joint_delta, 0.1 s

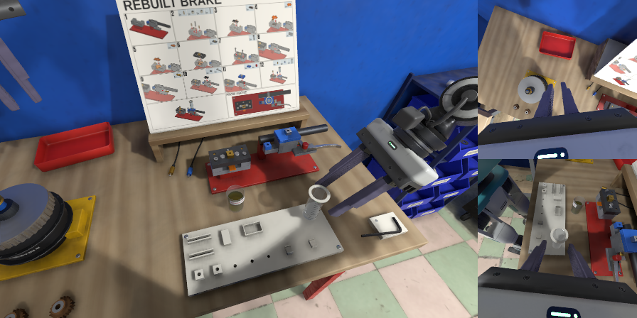R joints 105 64 -117 108 -53 60 109, 402 -187 84, -10 57 -82, 98 17 0, 56. L joints 123 58 -95 103 -83 108 -92, 456 342 286, 19 18 -97, 71 -71 1, 20. Torso joints 333. Base. Head 0 48. Camera 149 0 480, 67 0 -74, 0 -100 0

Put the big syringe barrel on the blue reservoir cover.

R493496498503494487502500 B500500500 E500500
